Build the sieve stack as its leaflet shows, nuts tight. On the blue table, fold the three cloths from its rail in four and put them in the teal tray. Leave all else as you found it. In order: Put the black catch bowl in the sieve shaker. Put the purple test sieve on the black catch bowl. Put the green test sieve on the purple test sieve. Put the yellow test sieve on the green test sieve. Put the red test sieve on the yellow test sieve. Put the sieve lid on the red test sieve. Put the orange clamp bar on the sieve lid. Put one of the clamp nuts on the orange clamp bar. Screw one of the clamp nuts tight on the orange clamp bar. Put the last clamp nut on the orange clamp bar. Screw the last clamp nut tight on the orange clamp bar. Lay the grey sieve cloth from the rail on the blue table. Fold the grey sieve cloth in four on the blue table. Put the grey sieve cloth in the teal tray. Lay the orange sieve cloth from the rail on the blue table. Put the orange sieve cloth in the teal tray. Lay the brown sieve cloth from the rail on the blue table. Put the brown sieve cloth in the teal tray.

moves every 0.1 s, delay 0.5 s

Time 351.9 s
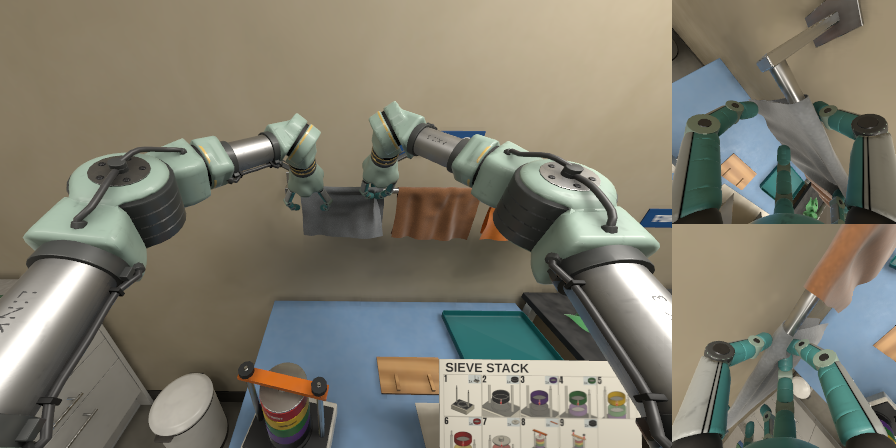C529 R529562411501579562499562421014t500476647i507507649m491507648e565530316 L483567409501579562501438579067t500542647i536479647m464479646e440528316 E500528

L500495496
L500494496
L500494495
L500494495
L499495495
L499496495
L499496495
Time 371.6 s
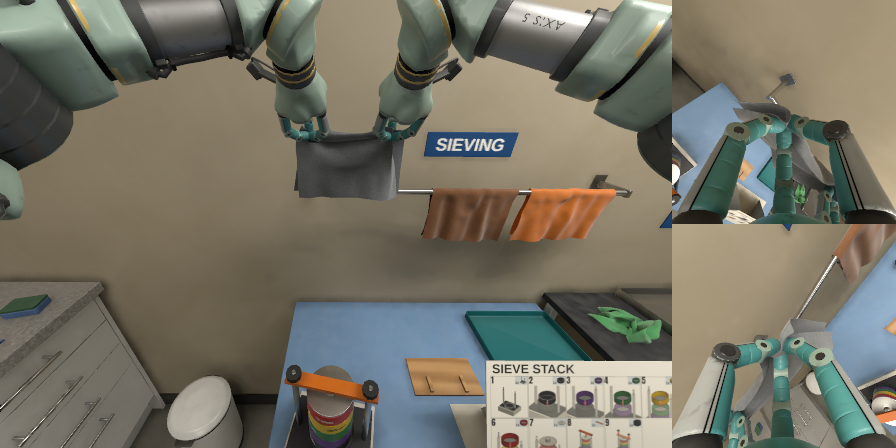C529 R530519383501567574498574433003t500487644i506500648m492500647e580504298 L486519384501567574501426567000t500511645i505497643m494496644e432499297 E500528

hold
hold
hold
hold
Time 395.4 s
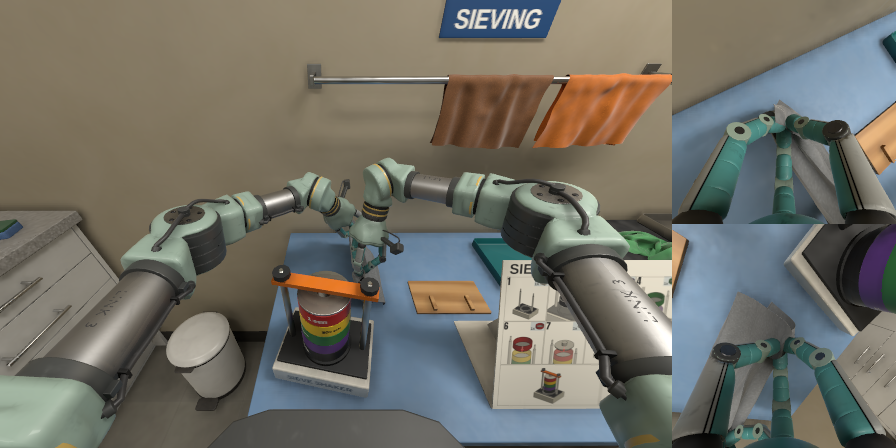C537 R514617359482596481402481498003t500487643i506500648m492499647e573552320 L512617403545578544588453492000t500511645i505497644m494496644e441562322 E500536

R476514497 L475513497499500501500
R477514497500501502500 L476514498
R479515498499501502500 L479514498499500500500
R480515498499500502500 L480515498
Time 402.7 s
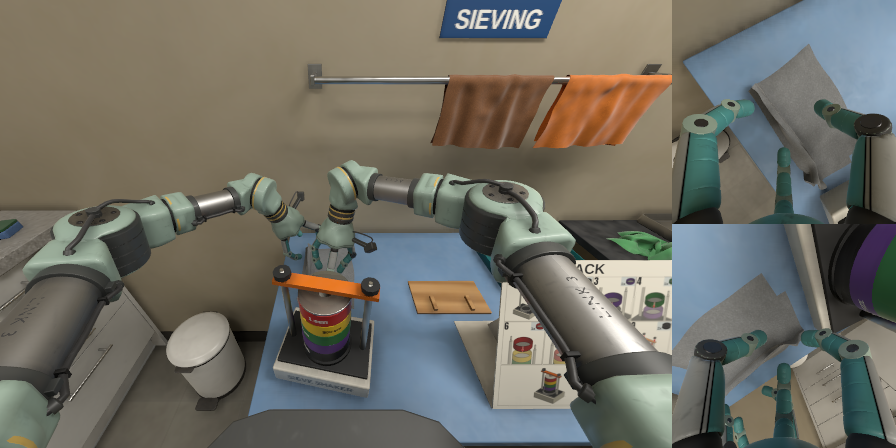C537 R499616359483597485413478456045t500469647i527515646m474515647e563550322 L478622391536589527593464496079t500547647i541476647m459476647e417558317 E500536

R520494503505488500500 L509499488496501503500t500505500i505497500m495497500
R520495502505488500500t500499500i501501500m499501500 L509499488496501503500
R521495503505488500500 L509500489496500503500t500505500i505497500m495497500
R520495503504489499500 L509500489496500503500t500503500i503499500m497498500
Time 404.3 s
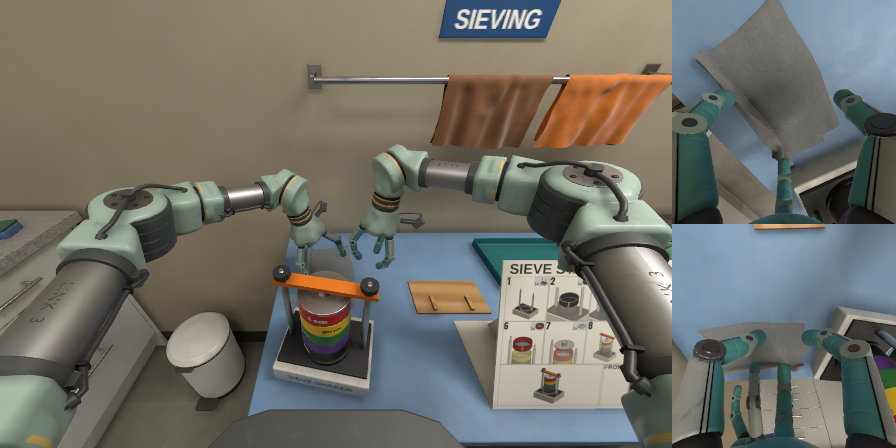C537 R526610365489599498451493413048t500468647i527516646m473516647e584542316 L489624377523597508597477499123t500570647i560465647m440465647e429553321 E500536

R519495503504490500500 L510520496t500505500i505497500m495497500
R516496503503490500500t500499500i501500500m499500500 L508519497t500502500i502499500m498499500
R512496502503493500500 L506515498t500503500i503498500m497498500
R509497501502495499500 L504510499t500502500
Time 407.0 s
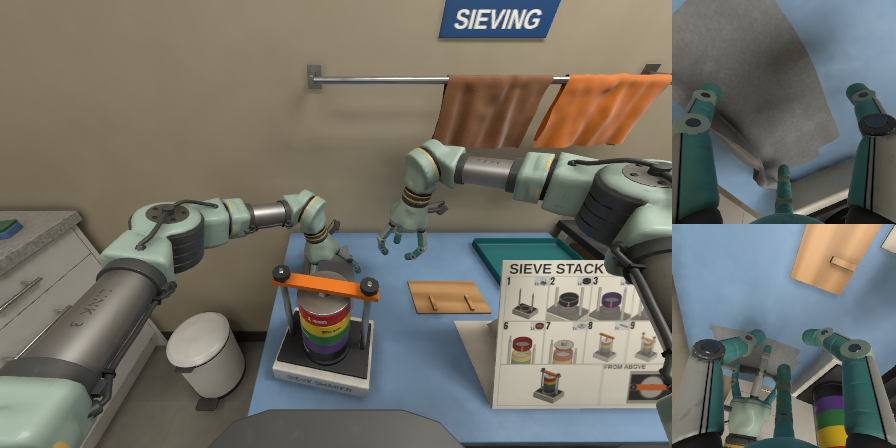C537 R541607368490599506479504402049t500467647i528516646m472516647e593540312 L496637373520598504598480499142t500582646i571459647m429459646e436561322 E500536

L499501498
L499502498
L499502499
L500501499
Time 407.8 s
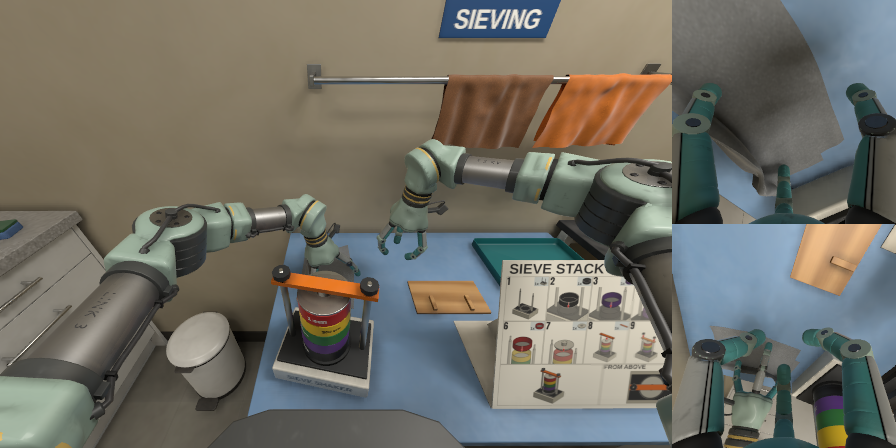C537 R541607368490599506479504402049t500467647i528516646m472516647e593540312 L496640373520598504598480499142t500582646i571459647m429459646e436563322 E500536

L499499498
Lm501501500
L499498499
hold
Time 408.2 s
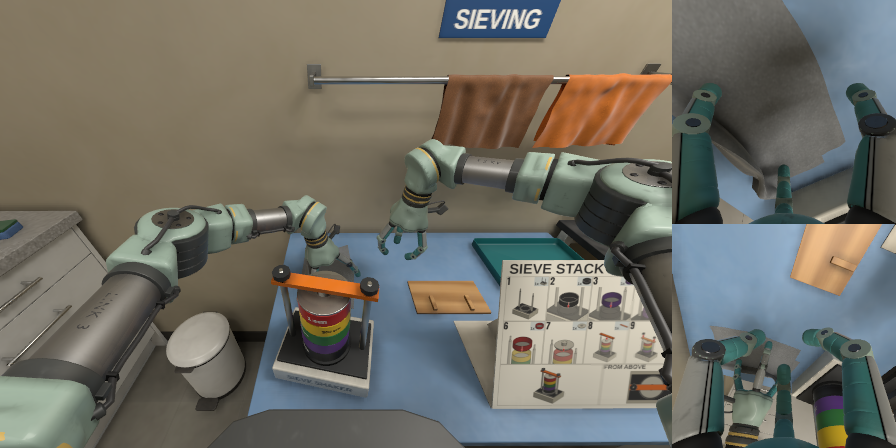C537 R541607368490599506479504402049t500467647i528516646m472516647e593540312 L496641373520598504598480499142t500582646i571459647m429458646e437563322 E500536

Lm500500501
hold
hold
hold
L498499498m501500500
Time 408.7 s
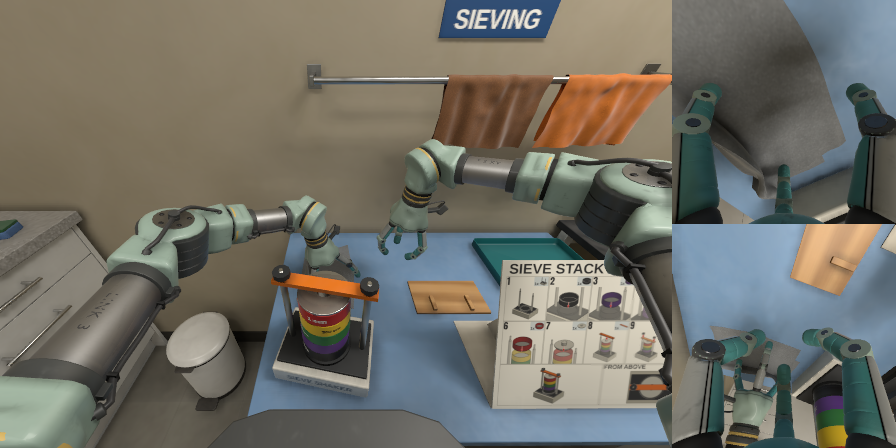C537 R541607368490599506479504402049t500467647i528516646m472516647e593540312 L496641373520598504598480499142t500582646i571459647m429459646e437563322 E500536

L496500498
L494500498m501500500
L493500498
L492501498
L492501498
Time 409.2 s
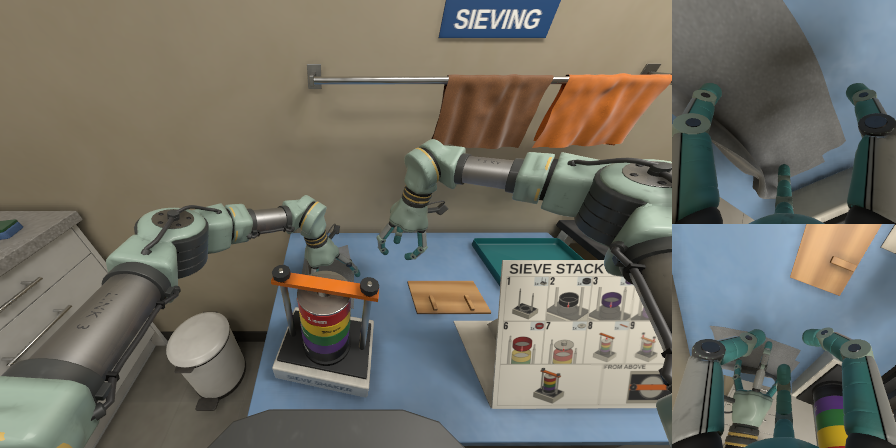C537 R541607368490599506479504402049t500467647i528516646m472516647e593540312 L496641373520598504598480499142t500582646i571459647m429459647e437563322 E500536

L492501498
L493501498m501498500
L493501498
L493501498
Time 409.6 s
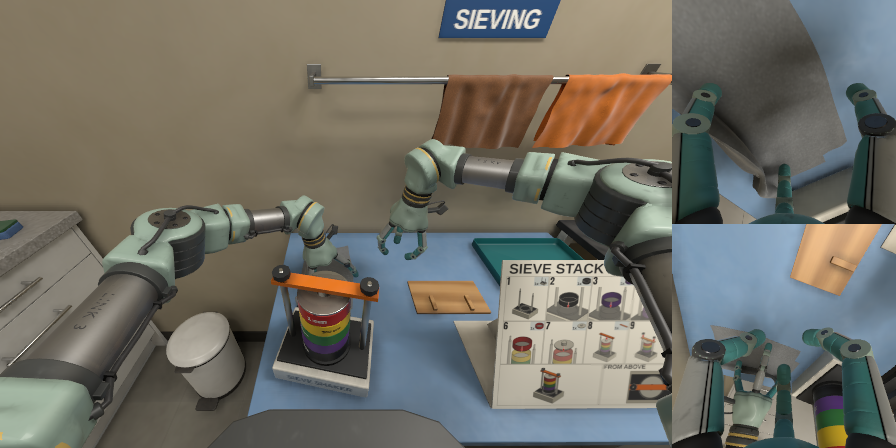C537 R541607368490599506479504402049t500467647i528516646m472516647e593540312 L494641373520598504598480499142t500582646i571459647m429460647e435563322 E500536

L494501498m502497500
L496501499501500499500
hold
hold
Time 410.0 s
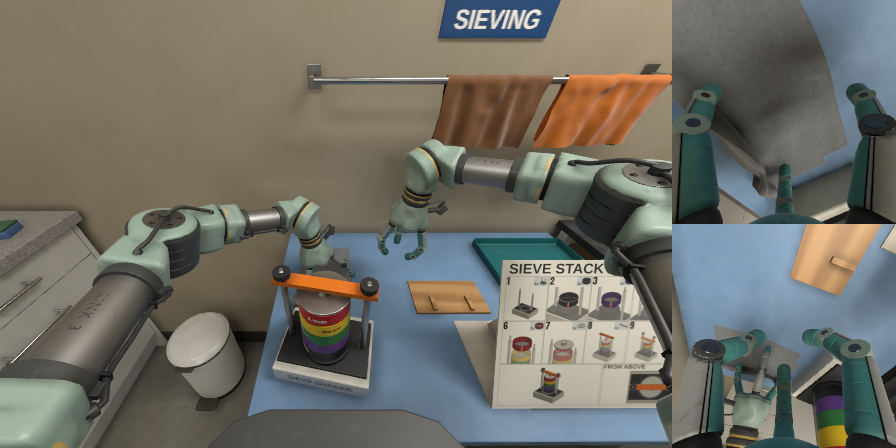C537 R541607368490599506479504402049t500467647i528516646m472516647e593540312 L492641373520598504598480499142t500582646i571459647m428460647e433563322 E500536

hold
L498502499499500500500
L499502500498500500500
L500502501498499500500m503498501
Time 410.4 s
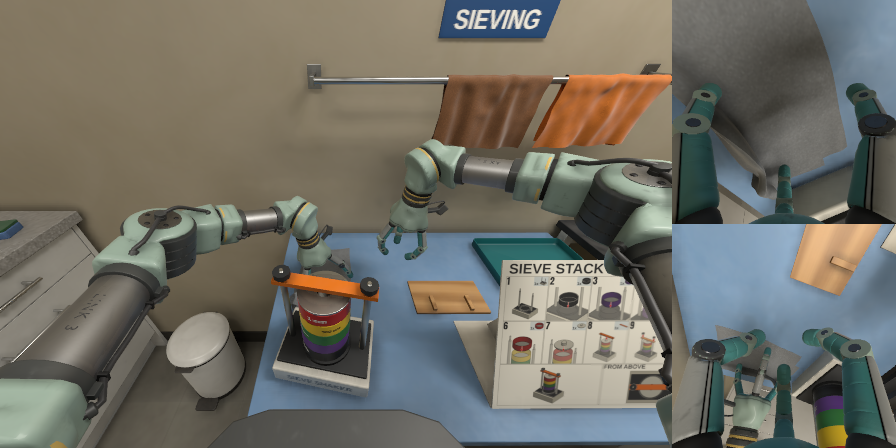C537 R541607368490599506479504402049t500467647i528516646m472516647e593540312 L491641373520598503598480499142t500582646i571459647m428459646e432563321 E500536

L502500502500498499500
L504499503501497499500
L505499505501496499500m504500501
L507500506501495500500m504502502
L508500506500494500500
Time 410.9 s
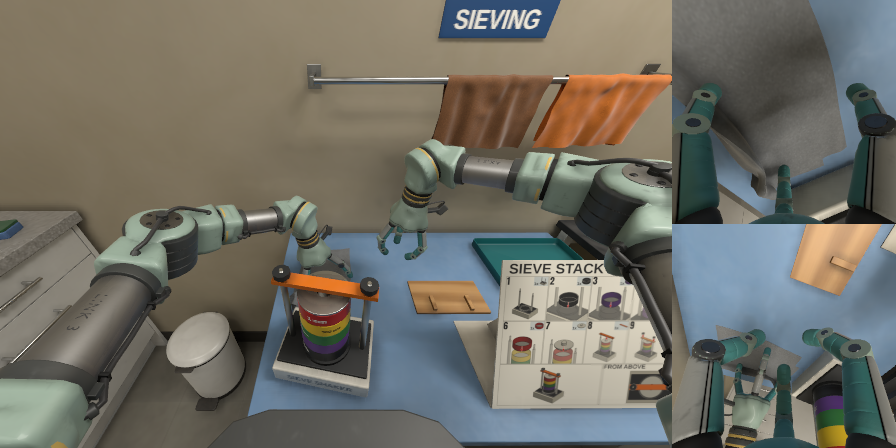C537 R541607368490599506479504402049t500467647i528516646m472516647e593540312 L491641373520598501598480500142t500582646i571459647m428459646e434563322 E500536

L508499506501494500500m503503502
L508499507501493499500m503504502
L508498507501493499500
L508499507501494499500m503503501
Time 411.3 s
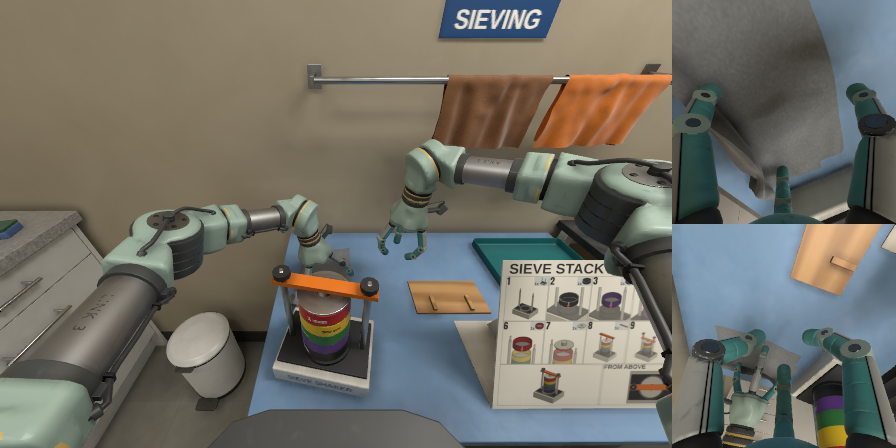C537 R541607368490599506479504402049t500467647i528516646m472516647e594540312 L492641375520598502598480504142t500582646i571459647m429456646e436564322 E500536

L507499506501494500500m503503501
L506499505501495500500
L505498504501495500500
L504499503m501501500
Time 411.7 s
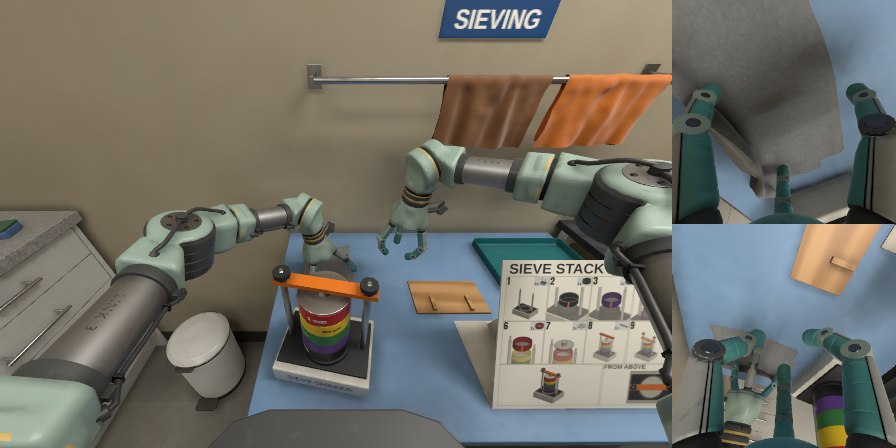C537 R541607368490599506479504402049t500467647i528516646m472516647e593540312 L495641378520598503597480511142t500582646i571459647m429458647e441565322 E500536

hold
Lm499500500
hold
hold
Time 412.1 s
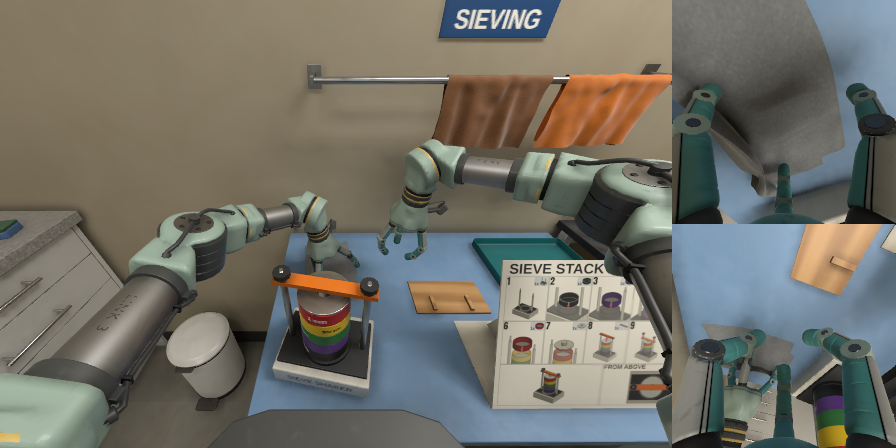C537 R541607368490599506479504402049t500467647i528516646m472516647e593540312 L497641380520598504596480518142t500582646i571459647m431460647e445565322 E500536

R499497499 L499497498
R499492499e497496502 L499492498m500499500e503497500
R499483499e497487502 L499483498e503488500
R499474498e497478502 L499474498e503479500
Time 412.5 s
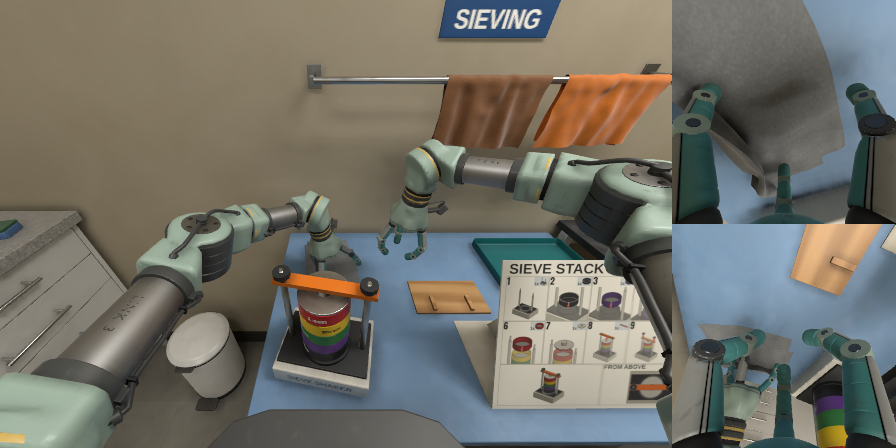C537 R541607368490599506479504402049t500467647i528516646m472516647e593540312 L498641381520598505596480520142t500582646i571459647m430460647e446565322 E500536

R499469498e497474502 L499469498e504474500
R500470498e497473502 L499469498m499500500e505474500
R500474499e496476502 L499474498e507478499
R500483499e496484503 L499483498e506486499
hold
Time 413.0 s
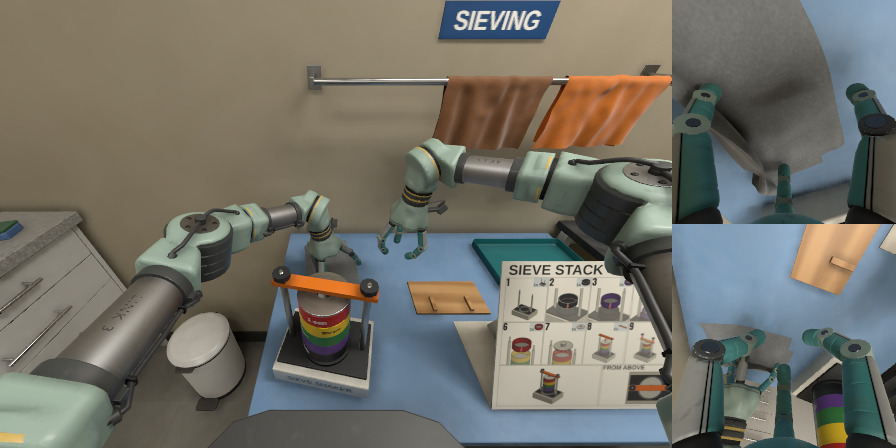C537 R541606368490599506479504402049t500467647i528516646m472516647e593538312 L498641381520598505596480520142t500582646i571459647m430459647e446564322 E500536

hold
hold
hold
hold
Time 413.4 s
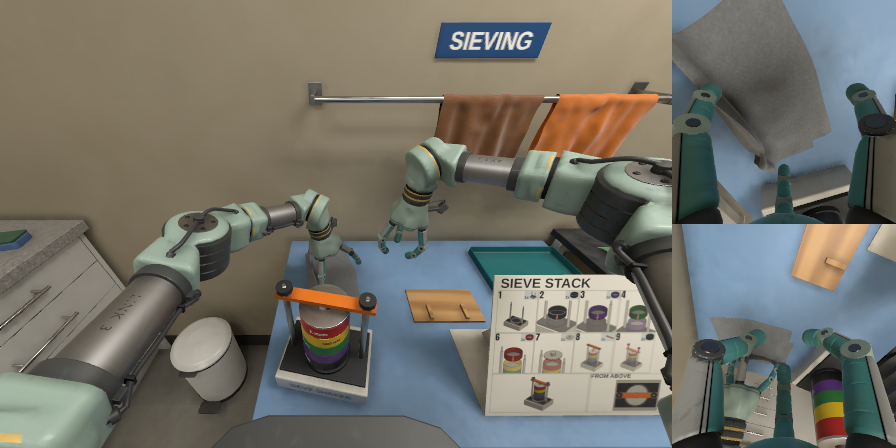C537 R541606368490599506479504402049t500467647i528516646m472516647e594538312 L498641381520598506596479520142t500582646i571459647m429459647e446564322 E500536

R499498498t500501500i499500500 Lt500499500i499501500m501500500
R498500498 L499498497t500496501i496502501m504502501
R497502498499499500500m501499500 L498498496t500492502i491505503m510505503
R496504497 L497498495499500501500t500499500i499501500m501500500
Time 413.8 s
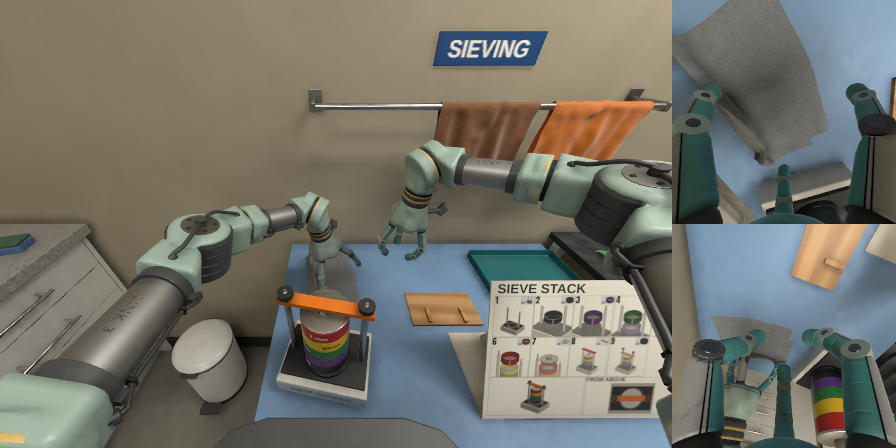C537 R541607368490599506479504402049t500467647i528516646m472516647e593540312 L498642381520598505596479520142t500582646i571459647m429459647e446566322 E500536

R495506496498498500500m501500500 L495497494t500496501i495503502m505503502
R495507495t500504499i495497499m505497499 L495497494499501502500t500500499i501499498m498499498
R495507495498498501500t500502500i498499500m502499500 L495497493499501502500t500498499i499500498m500500498
R495507496t500504499i496497499m505497498 L495498493499501502500t500498499i500500498m499500498
R495507496498498501500t500499500i501500500m501500500 L495498493499501502500t500496499i498502499m502501499
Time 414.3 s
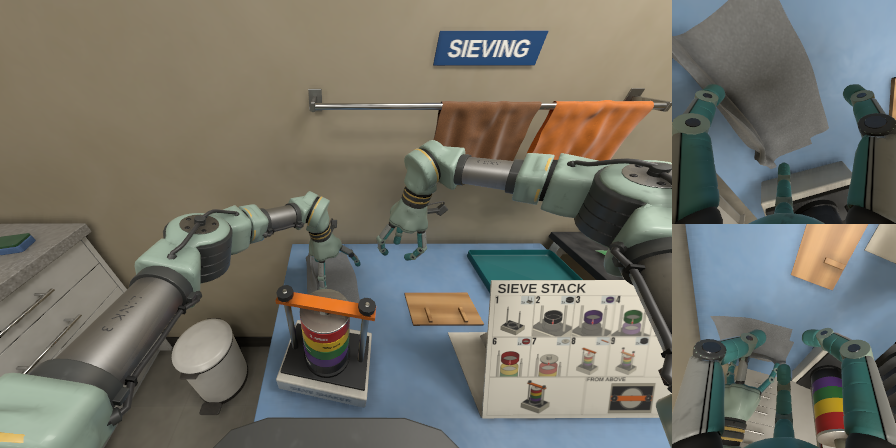C537 R541608368490599505480503402048t500468647i528516646m472516647e593540312 L498641381520598505596479520136t500576648i566462648m435462649e445565322 E500536

R495507496t500500501m499501500 L495498494499501502500t500496500i496502500m503502500
R495507496498498500500t500499501i501501501m499501501 L495498494499501502500t500497500i496502500m504502500
R495507496t500504499i495498499m504498499 L495498494499501502500t500497500i496502500m504502500
R495507496498498500500t500502500i499499501m500500501 L495498493t500496500i496503500m503502500
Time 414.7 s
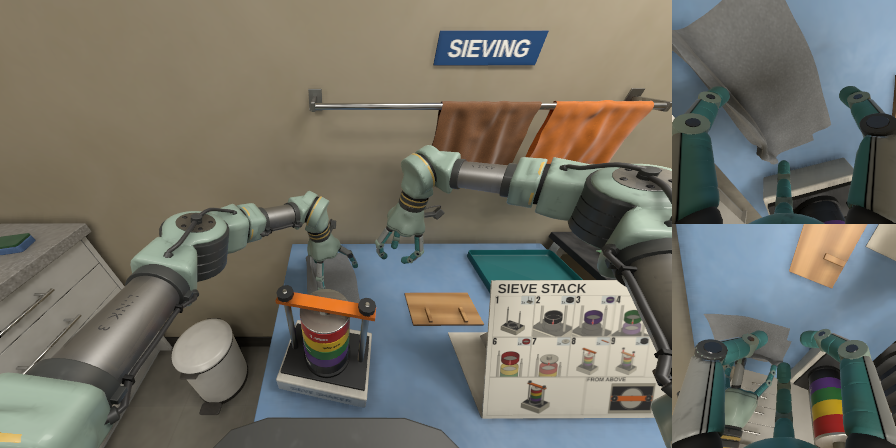C537 R539611367489599503481501402042t500471646i525515646m475514646e592542313 L497641379518598504596482519134t500575647i565462647m435462647e444564322 E500536

R495507496t500504499i497498499m504498499 L495497494499501502500t500498500i496503500m503502500
R495507496498498501500t500499500i501500500m499500500 L495497494t500494500i496503500m503502500
R495507496t500499500m499500500 L495497494499501502500t500498500i496502500m503502500
R495507496498498501500t500499500m499500500 L495498493499501502500t500494500i495502500m507504500
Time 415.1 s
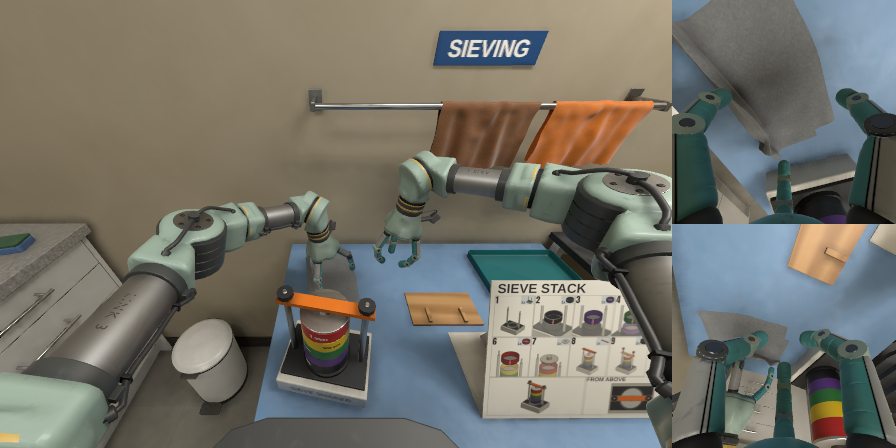C537 R538614366489599501483499401042t500471647i525515646m476514646e591544314 L495641378515599502597484518125t500570647i561465647m438464647e443563322 E500536

R495507496t500504499i496498499m505497499 L495498493499501502500t500498500i495502500m504502500
R494507496498498500500t500502501i499500501m501500501 L496498494499501502500t500494500i496503500m504502500
R495507496t500503499i497498499m503498499 L496498494t500493500i496503500m504502500
R495507496498498500500t500500501i500500501m499501501 L496498494499501501500t500495500i496503500
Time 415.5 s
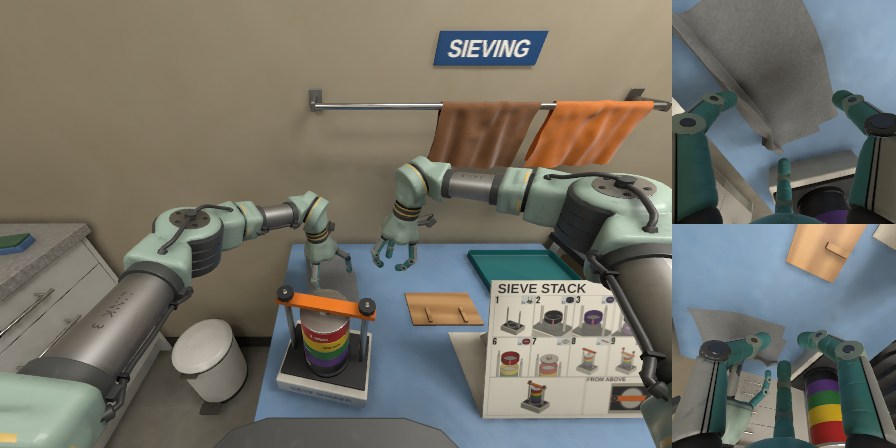C537 R536616365488599498485497401036t500473646i523513646m478513646e590546314 L494641376514599501598486517115t500565647i556468647m442467647e442562322 E500536

R496508495 L495498493499501502500t500494500i495502500m504502500
R495508495498498501500t500499501i501501501 L495497494499501502500i495502500m504502500
R495507496t500501500i499500500 L495497494499501502500t500494500i495502500m504502500
R495507496498498501500m501499500 L495498494499501502500i496503500m504502500
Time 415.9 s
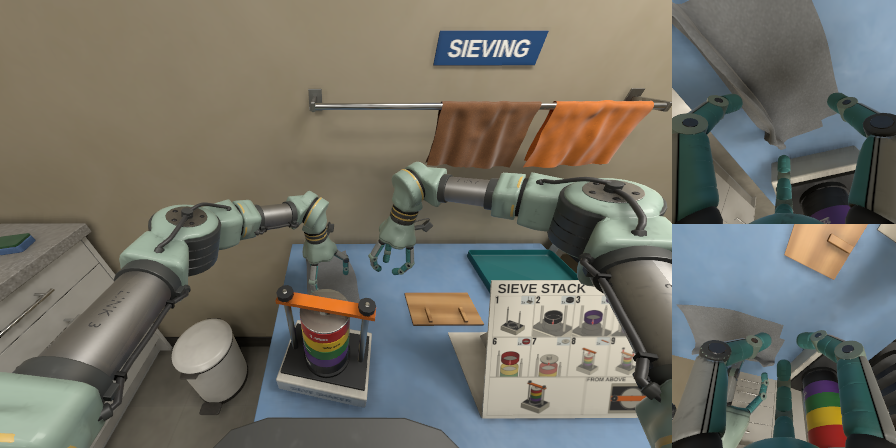C537 R534619364488599496487494401033t500475646i522513646m479512646e589548315 L492640375511599500598489516103t500560647i551471647m447469647e442562322 E500536

R495507496t500505498i495497498m505497498 L495498494499501502500t500495500i496503500m504503500
R495508496498498500500t500501500i499499500m502499500 L495498494499501502500t500496500i496503500m507504500
R495507496t500504499i496497499m504497499 L495497494t500495500i496502500m504503500
R495507496498498500500t500500501i500500501m499500501 L496498494499501502500t500495500i496502500m504503500
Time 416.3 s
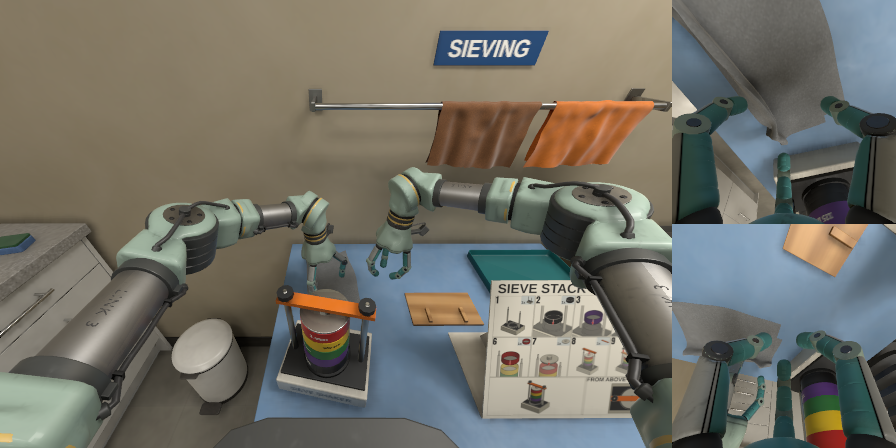C537 R533623363487599493489492401034t500475647i522513647m479512647e588550316 L491640373509600499598491515091t500553647i545474646m452472647e441561322 E500536

R495507496t500503499i496498499m504498499 L496498493499501502500t500495500i496502500m504503500
R495507496498498501500t500499500i501501500m500501500 L496498493499502502500t500495500i496502500m504502500
R495507496t500499501i501500501m499501501 L496498493t500495500i496503500m505502500
R495507496498498501500t500499501i501501501m499500501 L496499494499501502500t500495500i496503500m505502500
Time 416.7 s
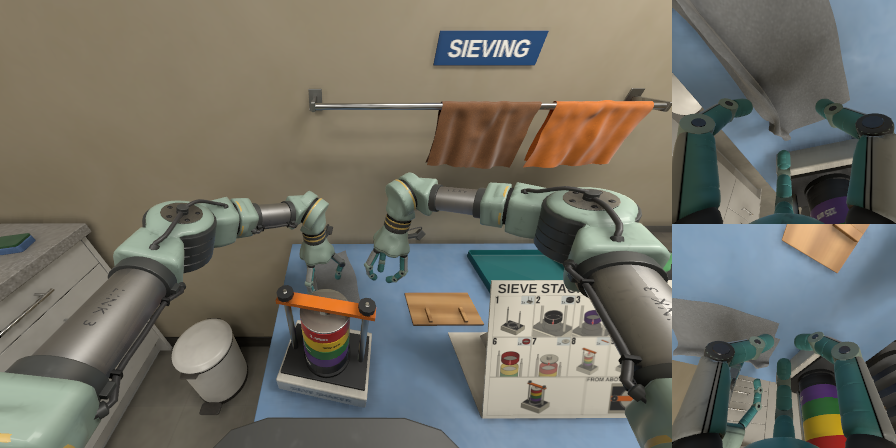C537 R531626362487599491492490401028t500478646i519511646m481511646e586552317 L489640371507600497599494514079t500547647i540477646m458476647e440560322 E500536

R495507496t500503499i496497498m504497498 L496499494499501502500t500496500i496503500m505503500
R495507496498498500500t500501500i499500500m501500500 L496499494499501502500t500495500i496502500m505503500
R496507495t500504498i496498498m505498498 L496499493499501502500t500496500i495502500m505503500
R495507495498498500500t500500501i501500501m499501501 L496500492499501502500t500495500i496502500m505503500
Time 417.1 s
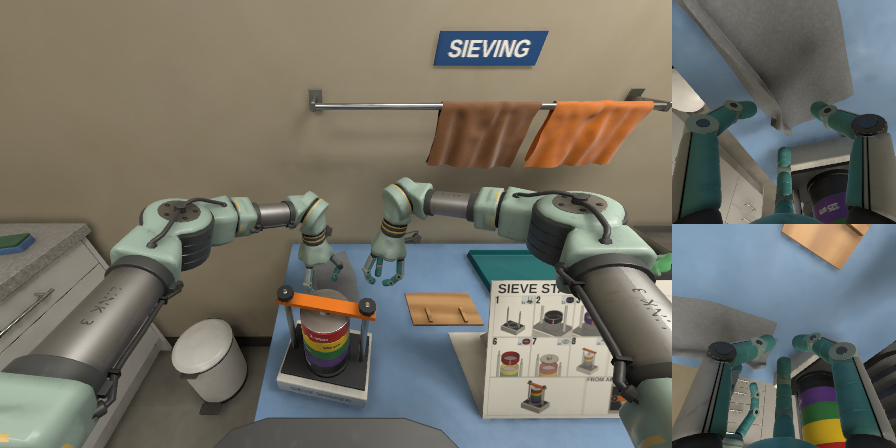C537 R530629361487598489494488401024t500480646i517510646m483510646e585554317 L488640370505600496599496513068t500541647i536479647m462478647e439559322 E500536

R495507496t500503499i497498499m503498499 L496501491498501503500t500496500i496502500m505503500
R495508496498498501500t500500501i501500501m499500501 L497502490498502503500t500498499m503502499
R495507496t500503499i497498499m504498499 L497503490498502503500t500493498i492505497m508505497
R495507496498498501500t500500501i500500501m499500501 L498504489498502503500t500495500i496502500m505503500
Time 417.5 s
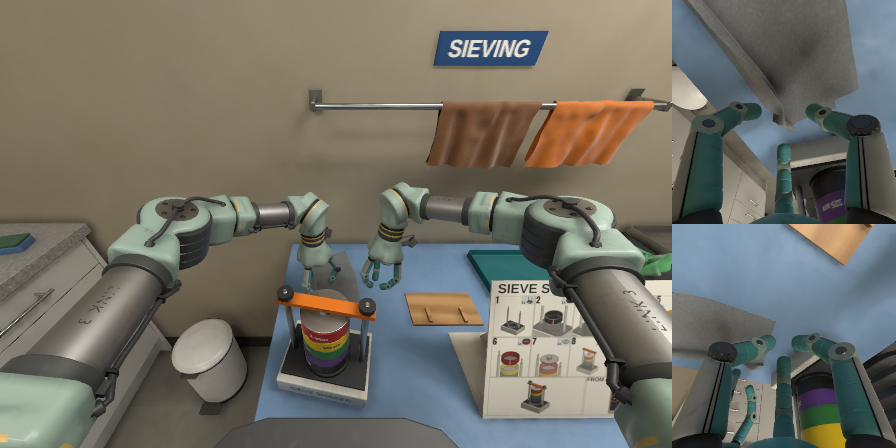C537 R528632360486598486496486401022t500480646i516509646m484509646e583556318 L487640368502600495599498512056t500535647i532482647m468481647e439558322 E500536

R495507496t500503499i497498499m503498499 L498505490498502504500t500497501i497502501m503502501
R496507496498498500500t500499501i501501501m498501501 L498506490498502504500t500498501i498501501m502501501
R496507496 L498510490t500497500i496502500m503502500
R496505496499499500500t500499501 L498513490499501502500t500497499i496502499m504502499
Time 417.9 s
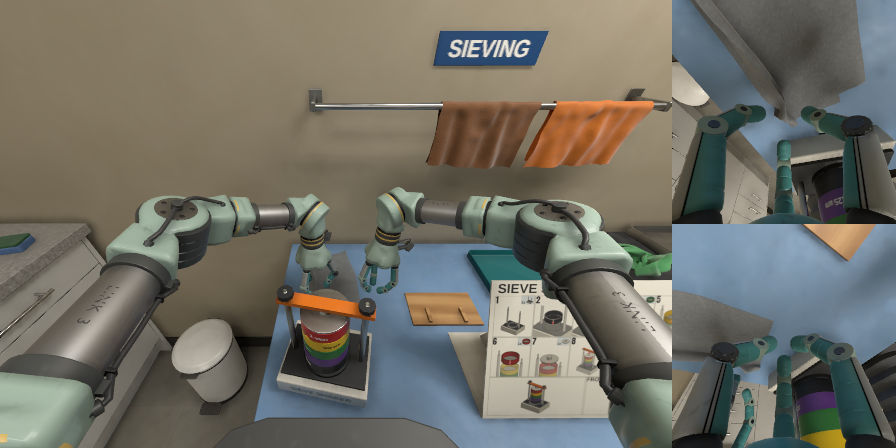C537 R527635359486598484498483401018t500482646i515508646m486508646e581558318 L485641365499600493599502510046t500530646i527484646m473484646e439558322 E500536

R496504497499499501500 L498517492t500493497i491505496m509505496
R497502497 L498517495t500498499i498501499m502501499
R499501498 L498512497t500495499i494504498m506504498
Lt500502501i501500501m499500501
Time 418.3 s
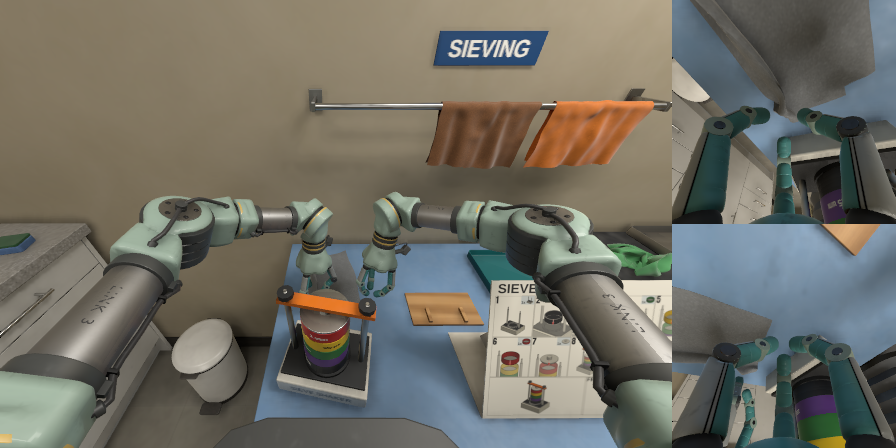C537 R525638358486597481500481402016t500484646i514508646m487508646e579560319 L485643362494599491600506507035t500525647i522487647m478487646e440559322 E500536

Lt500496499i495503498m505503498
Lt500504502i505497503m495497503
hold
hold
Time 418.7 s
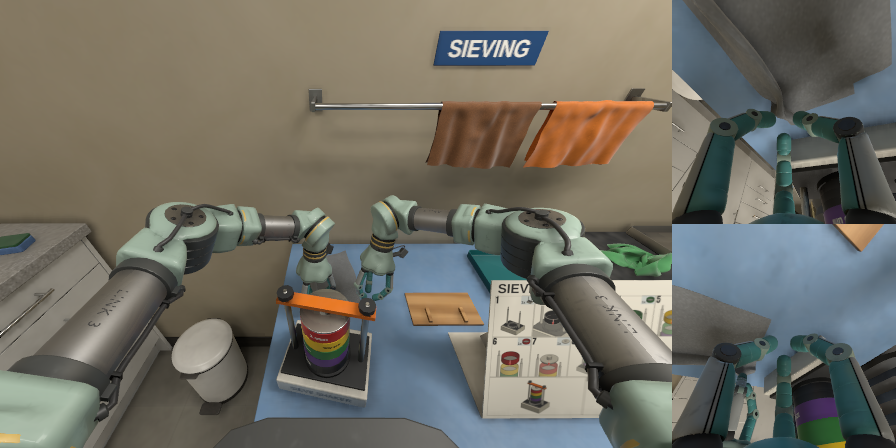C537 R524639358485597480501480402018t500483647i515509646m485509646e579561319 L484649360493599490599508507023t500520645i516490644m484491644e440562322 E500536

hold
Lm499499500
hold
hold
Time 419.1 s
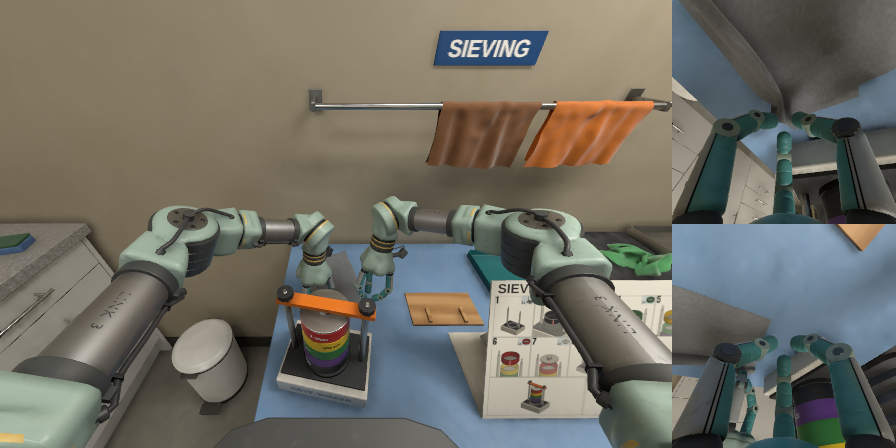C537 R524640358485597480501480402018t500483647i515509646m485509646e579562319 L484650360493599490599508507022t500520646i516491645m484491645e440562322 E500536

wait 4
L500501499
L500503499
L500507499
L499508499
L499509500
L499508500
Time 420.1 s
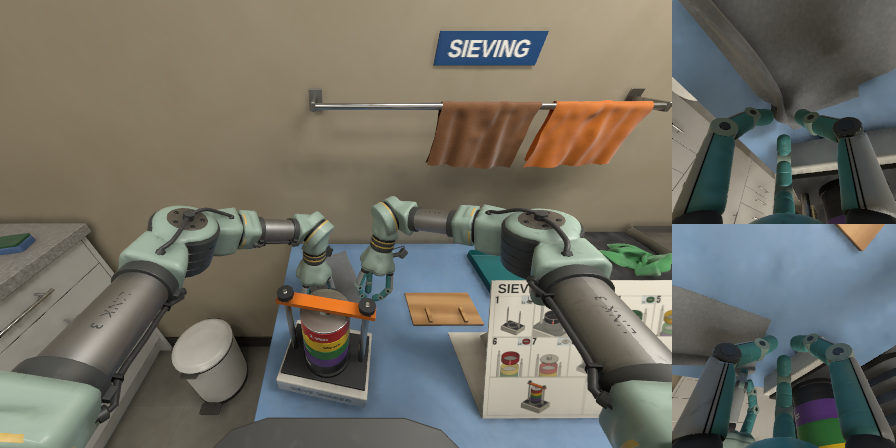C537 R524640358485597480501480402018t500483647i515509646m485509646e579562319 L484650360493599490599508507030t500523647i520489647m480488647e440563322 E500536

L499506499
L499504499
hold
L500500499
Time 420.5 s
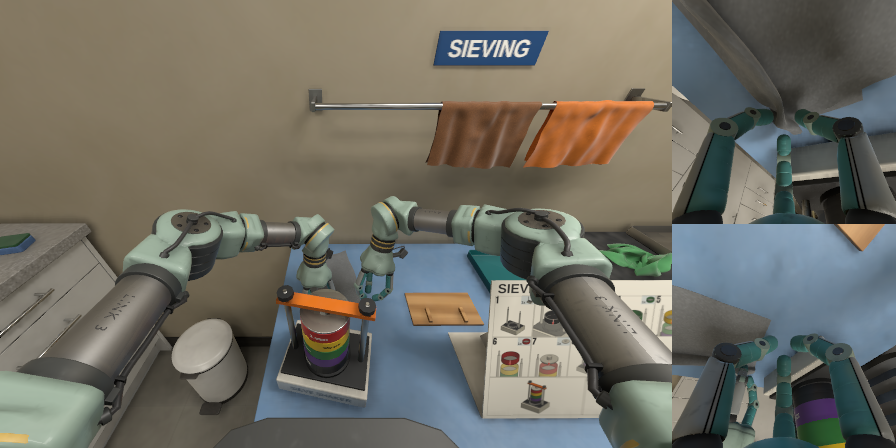C537 R524640358485597480501480402018t500483647i515509646m485509646e579562319 L484653361493599490599508507030t500523647i520489647m480488647e441565322 E500536

L500499498
hold
hold
hold
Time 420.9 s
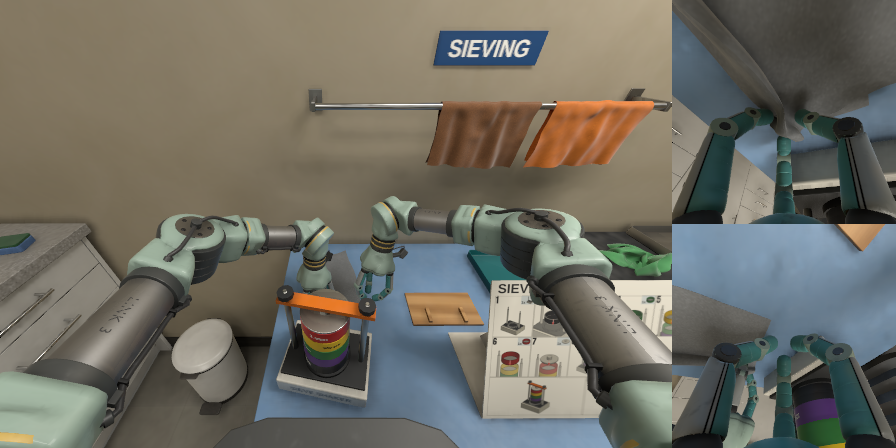C537 R524640358485597480501480402018t500483647i515509646m485509646e579562319 L484655361493599490599508507030t500523647i520489647m480488647e442566322 E500536

Lt500496500i496502500m504502500
Lt500496499i495503498m504503498
Lt500497500i497502500m503502500
Lt500497499i496502498m504502498
Lt500494498i492504497m508504497
Lt500496500i497502500m503502500
Lt500497501m501501502
